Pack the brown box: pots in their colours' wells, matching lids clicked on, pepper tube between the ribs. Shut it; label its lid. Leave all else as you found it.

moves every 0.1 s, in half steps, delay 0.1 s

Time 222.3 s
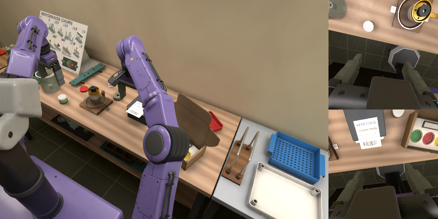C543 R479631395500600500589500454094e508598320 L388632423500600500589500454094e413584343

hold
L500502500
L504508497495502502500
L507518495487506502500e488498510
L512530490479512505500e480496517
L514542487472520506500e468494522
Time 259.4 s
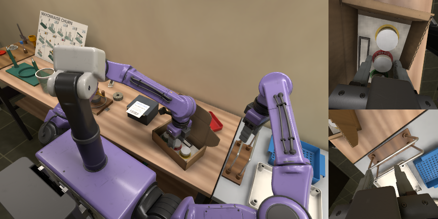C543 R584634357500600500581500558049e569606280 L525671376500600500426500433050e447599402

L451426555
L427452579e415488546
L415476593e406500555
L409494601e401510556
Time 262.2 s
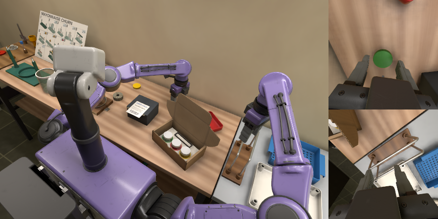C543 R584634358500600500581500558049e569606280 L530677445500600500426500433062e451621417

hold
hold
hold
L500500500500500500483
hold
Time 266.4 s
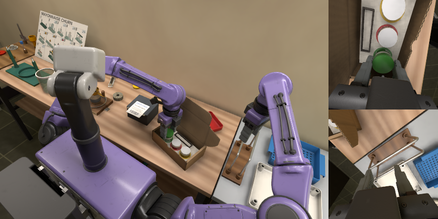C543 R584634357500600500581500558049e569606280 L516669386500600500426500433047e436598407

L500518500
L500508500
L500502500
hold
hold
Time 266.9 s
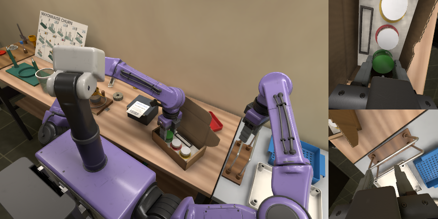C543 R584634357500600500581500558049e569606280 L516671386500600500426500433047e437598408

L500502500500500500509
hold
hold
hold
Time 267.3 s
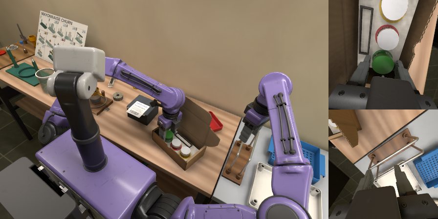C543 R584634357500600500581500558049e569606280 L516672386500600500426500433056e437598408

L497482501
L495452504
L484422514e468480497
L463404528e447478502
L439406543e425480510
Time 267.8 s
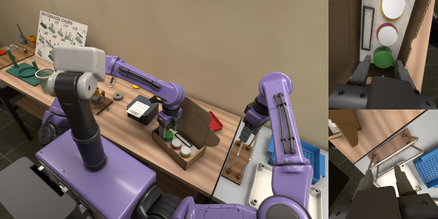C543 R584634357500600500581500558049e569606280 L515665386500600500426500433056e435596407

L420416558e408484513
L407434566e398492519
L398450573e392502520
L394466578e391514522
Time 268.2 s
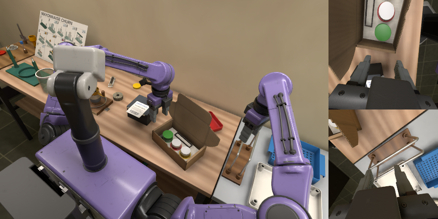C543 R584634357500600500581500558049e569606280 L500648397501600500426500433056e415594410

L393482579e391524522
L392492581e392534520
L390498580e395540515
L390500580e399546512
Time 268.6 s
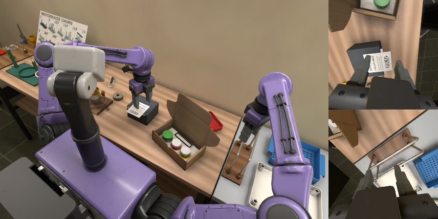C543 R584634357500600500581500558049e569606280 L484645409501600500426501433056e400597413

L390500580e402550505
L390502580e409554502
L390502580e413558498
L390502580e421558495
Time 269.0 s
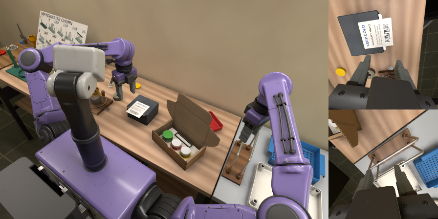C543 R584634357500600500581500558049e569606280 L462645424501600500426500433056e378609414

L390502580e428558492
L389502582e435560491
L389502582e444560491
L389502582
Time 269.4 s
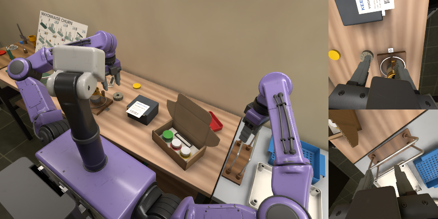C543 R584634357500600500581500558049e569606280 L443645438501600499426500433056e366620413

L390504580
L391512579
L393524579
L398542575
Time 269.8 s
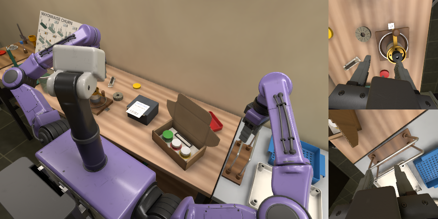C543 R584634357500600500581500558049e569606280 L426645450501600499426500433056e361627411

L404560572
L411576566
L417588560
L427588552
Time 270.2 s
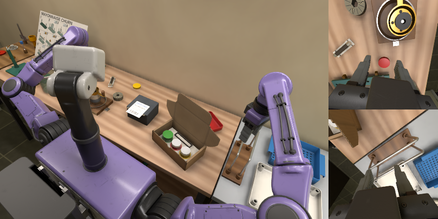C543 R584634357500600500581500558049e569606280 L407656464501600499426500433056e355642410

L442576542
Re500500500 L460554529e491528491
L478528516
hold
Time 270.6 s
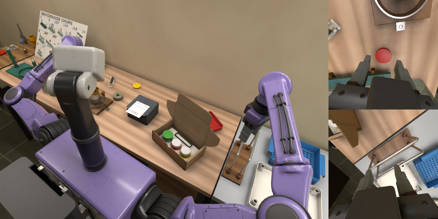C543 R584633358500600500581500558049e569606280 L397668470501600499426500433056e354649408

hold
hold
hold
L501524498500498500506
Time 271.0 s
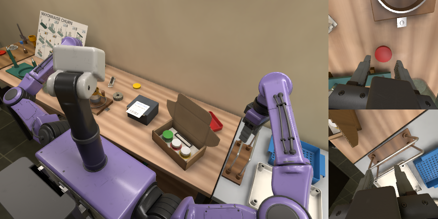C543 R584634357500600500581500558049e569606280 L396669471500600500426500433056e353649408

L501548498
L501564498
L500560500
L500540500
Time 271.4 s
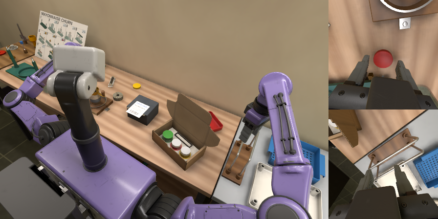C543 R584634357500600500581500558049e569606280 L396677471500600500426500432062e352652407

hold
hold
hold
hold
L500500500500500500482
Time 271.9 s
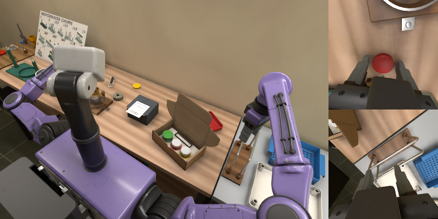C543 R584634357500600500581500558049e569606280 L396681471500600500426500432062e352654406

hold
hold
hold
L503486499
L510462498
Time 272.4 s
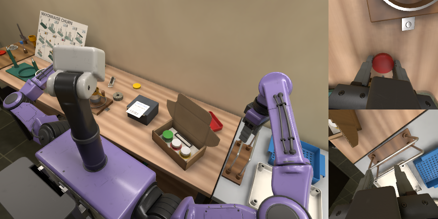C543 R584634357500600500581500558049e569606280 L397681471500600500426500432047e352654406

L531442496
L563436492
L594442488
L614448485
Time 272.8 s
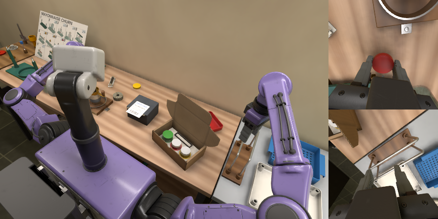C543 R584633357500600500581500558049e569606280 L401673470500600500426500432047e354648409

L622454483
L626456480
L625460473
L623462463e561434525
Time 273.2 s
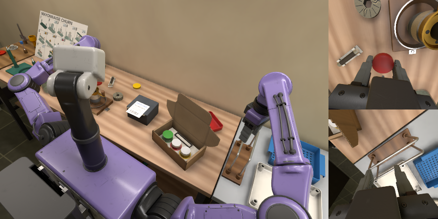C543 R584634357500600500581500558049e569606280 L422664468499600500426499432047e362633415

L619470449e559446522
L613478435
L606488422
L599494410
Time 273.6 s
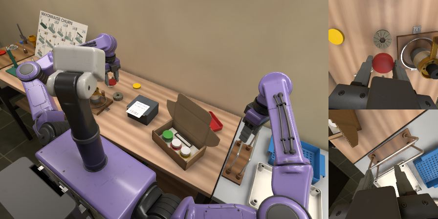C543 R584634357500600500581500558049e569606280 L443658460499600500426499432047e373622419

L593498404
L590498401e548464503
L590500401e555464504
L590500401e563462501
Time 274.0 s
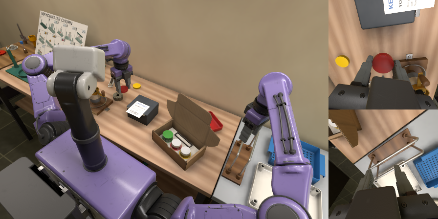C543 R584634357500600500581500558049e569606280 L462658442499600500426500432047e384613420

L590500401e569458498
L590500401e575458494
L591500399e582458491
L591500399e586460486
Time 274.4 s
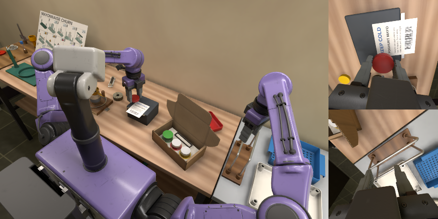C543 R584634357500600500581500558049e569606280 L476657427499600500426500432047e393607420

L590500401e591464482
L590500401e593468477
L590500401e596472471
L590500401e598476463
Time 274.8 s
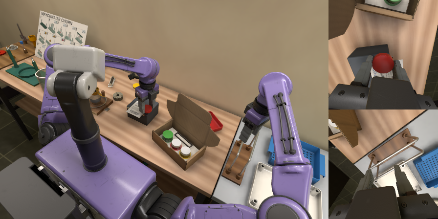C543 R584634357500600500581500558049e569606280 L495658408499600500426499432047e414599416

L592500401e600480460
L592500401e599486453
L592498401e599492448
L590500401e598498443
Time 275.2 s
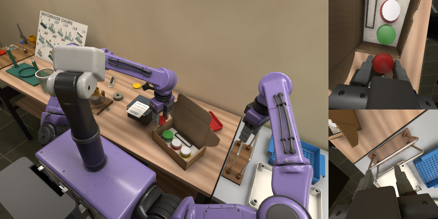C543 R584633357500600500581500558049e569606280 L509658393499600500426499432047e427596410

L579508413
L558526438
L532532465
L514524487
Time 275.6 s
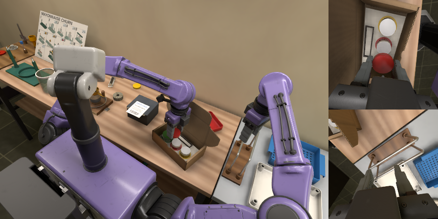C543 R585634357500600500581500558049e569606280 L523659377499600500426499432047e443596401

hold
hold
hold
L500514500
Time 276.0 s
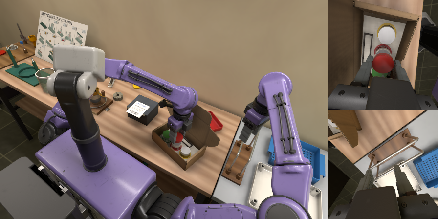C543 R584634358500600500581500558049e569606280 L525662376500600500426500432047e445597400

L500530500
L498538499
L500534500
L500530500
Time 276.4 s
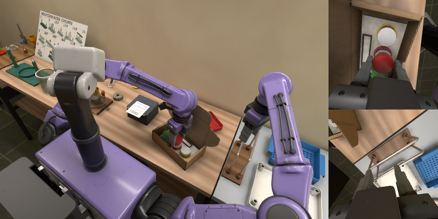C543 R584634357500600500581500558049e569606280 L525667376500600500426500432047e446598401

L500526500
L500518500
hold
hold
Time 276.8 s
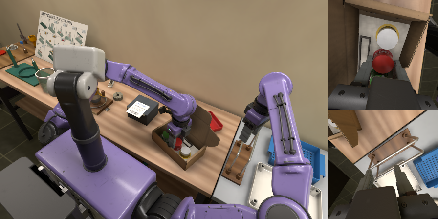C543 R584634357500600500581500558049e569606280 L525671376500600500426500432047e447599401

L500502500500500500510
hold
hold
hold
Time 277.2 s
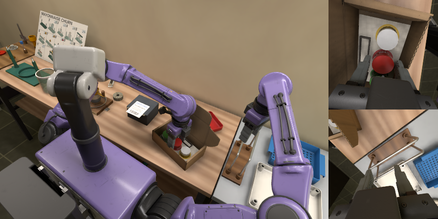C543 R584634357500600500581500558049e569606280 L525671376500600500426500432057e447599401

L497494501
L496470503e492496503
L490444511
L470432532
L447438558
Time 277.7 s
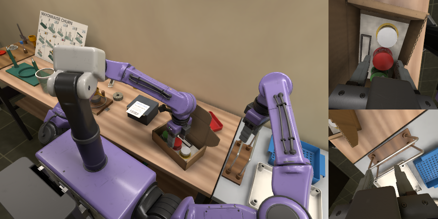C543 R584634357500600500581500558049e569606280 L524667376500600500426500432057e446598402

L424460580
L415480593e407500553
L414494600e406512555
L419498602e410518552
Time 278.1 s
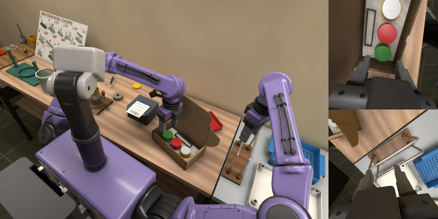C543 R584634357500600500581500558049e569606280 L513659388501600500426500432057e432595408

L426498608e414522543
L431498611e424524537
L440500615e433528533
L447500619e444530529
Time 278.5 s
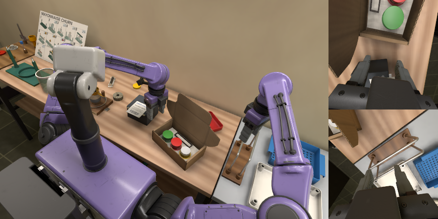C543 R584634357500600500581500558049e569606280 L498658409501600500426500432057e413600417

L454502623e455532526
L457500624e463532523
L457500624e471530521
L457500624e476528519
